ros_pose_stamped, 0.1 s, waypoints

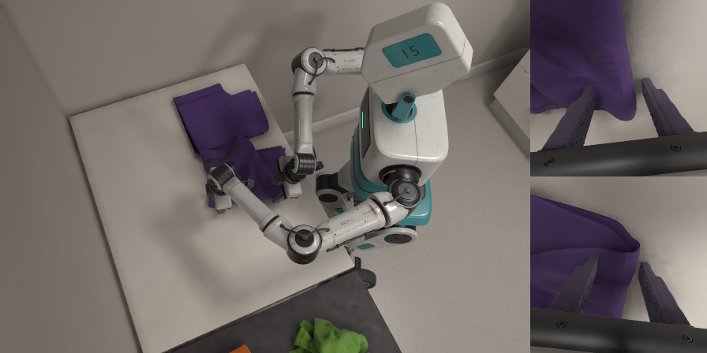R 390 122 822, 26 -9 -96, -28 95 -16, 56. L 572 176 821, 8 -15 -99, -27 95 -16, 63. Base. Camera 451 808 2243, -2 -46 -89, -100 -8 6
right_pose: {position: {x: 0.3896, y: 0.1221, z: 0.8221}, orientation: {x: -0.149, y: 0.979, z: -0.064, w: 0.123}}
right_gripper: {position: 0.0564}
left_pose: {position: {x: 0.5720, y: 0.1761, z: 0.8215}, orientation: {x: -0.139, y: 0.987, z: -0.079, w: 0.028}}
left_gripper: {position: 0.0629}
base: {forward: 0.0000, left: 0.0000, turn_left: 0.000}

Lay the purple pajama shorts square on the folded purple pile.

right_pose: {position: {x: 0.3896, y: 0.1221, z: 0.8222}, orientation: {x: -0.149, y: 0.979, z: -0.068, w: 0.125}}
right_gripper: {position: 0.0558}
left_pose: {position: {x: 0.5722, y: 0.1767, z: 0.8217}, orientation: {x: -0.139, y: 0.987, z: -0.079, w: 0.028}}
left_gripper: {position: 0.0579}
base: {forward: 0.0000, left: 0.0000, turn_left: -0.001}
